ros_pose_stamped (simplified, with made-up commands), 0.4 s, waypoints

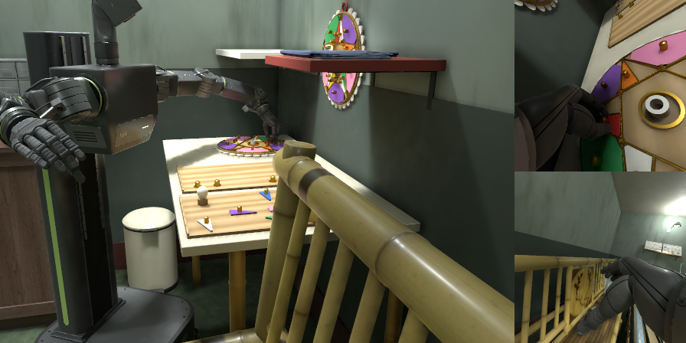R 390 -576 259, 72 1 -69, 53 -65 54, 81, tips 13 -10 103, 18 89 104, 3 90 105, -11 90 102, -24 88 86. L 342 703 32, 0 0 -100, -91 42 0, 9, tips 12 -28 105, 20 -51 106, 5 -49 106, -8 -34 52, -18 -33 47. Base. Camera 815 -1084 437, -27 92 -29, 96 29 1
right_pose: {position: {x: 0.3898, y: -0.5756, z: 0.2587}, orientation: {x: 0.835, y: 0.386, z: 0.357, w: 0.161}}
right_gripper: {position: 0.0806}
right_thumb: {thumb_x: 0.0125, thumb_y: -0.0104, thumb_z: 0.1033}
right_index: {index_x: 0.0177, index_y: 0.0890, index_z: 0.1043}
right_middle: {middle_x: 0.0033, middle_y: 0.0897, middle_z: 0.1053}
right_ring: {ring_x: -0.0105, ring_y: 0.0900, ring_z: 0.1022}
right_little: {little_x: -0.0237, little_y: 0.0879, little_z: 0.0857}
left_pose: {position: {x: 0.3424, y: 0.7034, z: 0.0317}, orientation: {x: 0.538, y: -0.843, z: 0.001, w: 0.001}}
left_gripper: {position: 0.0090}
left_thumb: {thumb_x: 0.0118, thumb_y: -0.0282, thumb_z: 0.1050}
left_index: {index_x: 0.0204, index_y: -0.0506, index_z: 0.1059}
left_middle: {middle_x: 0.0049, middle_y: -0.0490, middle_z: 0.1056}
left_ring: {ring_x: -0.0082, ring_y: -0.0344, ring_z: 0.0521}
left_little: {little_x: -0.0176, little_y: -0.0332, little_z: 0.0469}
base: {forward: 0.0000, left: 0.0000, turn_left: 0.000}

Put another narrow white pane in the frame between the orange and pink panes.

right_pose: {position: {x: 0.3900, y: -0.5753, z: 0.2589}, orientation: {x: 0.835, y: 0.386, z: 0.357, w: 0.161}}
right_index: {index_x: 0.0178, index_y: 0.0890, index_z: 0.1043}
right_middle: {middle_x: 0.0033, middle_y: 0.0896, middle_z: 0.1053}
right_ring: {ring_x: -0.0106, ring_y: 0.0899, ring_z: 0.1022}
left_pose: {position: {x: 0.3444, y: 0.6837, z: 0.0551}, orientation: {x: 0.537, y: -0.844, z: 0.001, w: 0.001}}
left_gripper: {position: 0.0311}
left_thumb: {thumb_x: 0.0128, thumb_y: -0.0175, thumb_z: 0.1050}
left_index: {index_x: 0.0204, index_y: -0.0611, index_z: 0.1049}
left_middle: {middle_x: 0.0049, middle_y: -0.0604, middle_z: 0.1051}
left_ring: {ring_x: -0.0082, ring_y: -0.0343, ring_z: 0.0545}
left_little: {little_x: -0.0177, little_y: -0.0332, little_z: 0.0483}
base: {forward: -0.0002, left: 0.0000, turn_left: 0.000}
